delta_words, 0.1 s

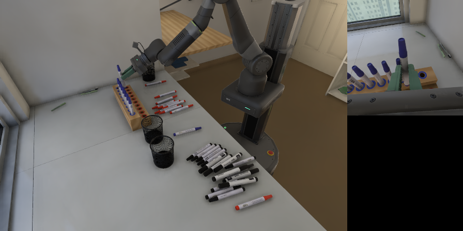R -275 522 920, -83 48 -29, -33 0 94, 12. Base. Camera 1503, -3 65 76, 100 4 0

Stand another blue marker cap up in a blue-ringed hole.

R left 23 down 7 away 8 tipnear 1 ccw 1 tipleft 4 close 12 B500500500
